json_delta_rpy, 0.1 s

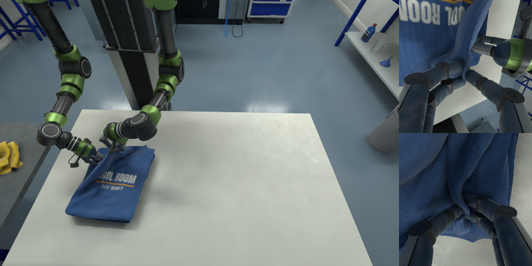R 411 -77 873, 0 18 -98, 0 -98 -18, 0, tips 0 -10 146, 12 5 147, -12 5 148. L 390 20 997, 0 -50 -87, 0 -87 50, 0, tips 0 8 144, 12 -11 145, -12 -6 146. Base. Camera 766 426 1677, -58 -6 -81, -11 99 0

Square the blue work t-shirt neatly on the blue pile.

{"right": {"position": {"x": 1.1, "y": -0.8, "z": -2.6}, "rotation": {"roll": -0.5, "pitch": 0.1, "yaw": 0.0}}}
